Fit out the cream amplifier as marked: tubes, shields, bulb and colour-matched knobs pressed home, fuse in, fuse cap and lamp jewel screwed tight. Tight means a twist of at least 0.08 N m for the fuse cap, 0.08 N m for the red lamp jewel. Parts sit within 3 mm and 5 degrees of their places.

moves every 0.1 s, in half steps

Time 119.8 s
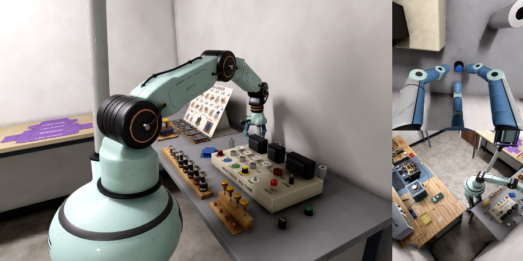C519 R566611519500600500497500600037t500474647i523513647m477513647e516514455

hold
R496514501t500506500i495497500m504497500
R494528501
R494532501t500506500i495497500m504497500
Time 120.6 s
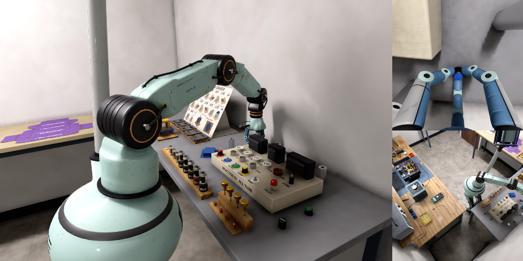C519 R565618519500600500497500600018t500485647i515508648m484510647e516517456

Rt500504498i494497497m505497497
Rt500509494i487493492m513492492
Rt500515491i480489487m520488487
Rt500516491i480489487m520488487
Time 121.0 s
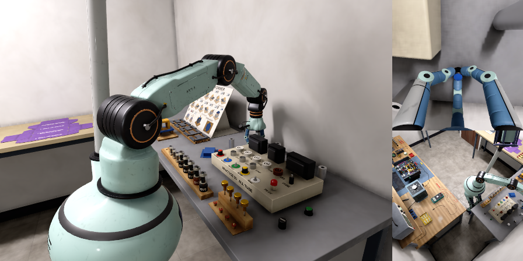C519 R565618519500600500497500600015t500486646i513507646m485509646e516517456

hold
R500496500
R500480500
R500458498
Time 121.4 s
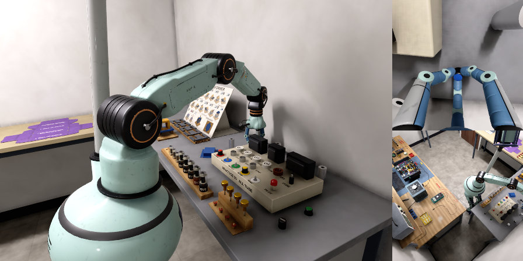C519 R565615519500600500497500600015t500486646i513507646m485509646e516516456

R497436495
R492420492
R485410481
R478406468
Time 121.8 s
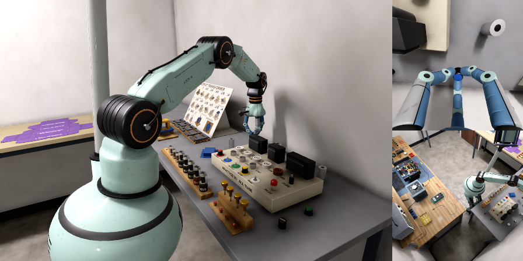C519 R563597516500600501497499600015t500486646i513507646m485509646e514503453

R466418453
R454434439
R446456429
R442478419498502500500
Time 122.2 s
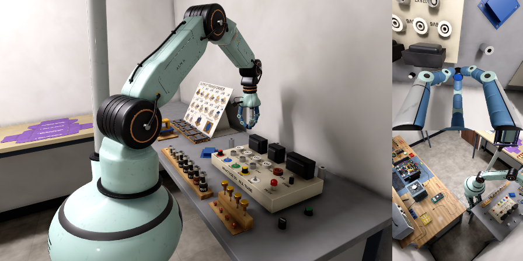C519 R552585502500600501497499600015t500486646i513507646m485509646e507482442

R441498417i481491488
R441510417
R439518416
R439522418500502500500
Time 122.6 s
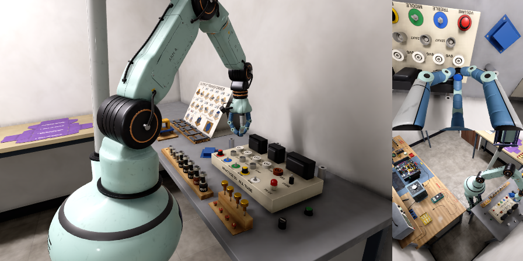C519 R539587484501600501498499600015t500486646i513507646m485509646e500468432

R442526419
R442528419499502502500
R448530428
R457532440
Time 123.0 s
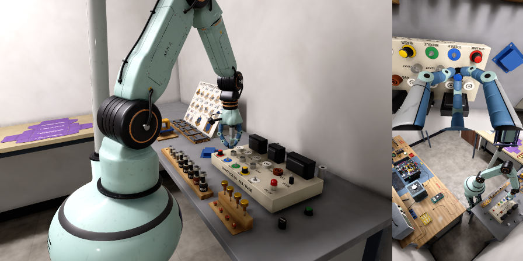C519 R528593468500600501499499600015t500486646i513507646m485509646e495462425

R473532463
R488526484
R497516495
hold
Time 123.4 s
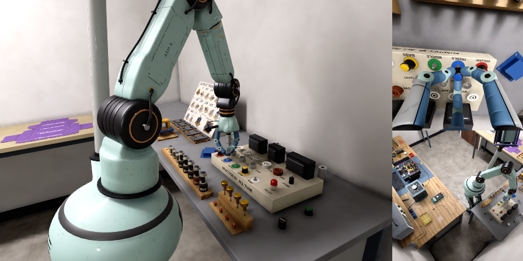C519 R525598464500600500499500600015t500486646i513507646m485509646e496462425

hold
hold
R500502500495502497500
R499504502492502492500
R499504502492500492500i481492489
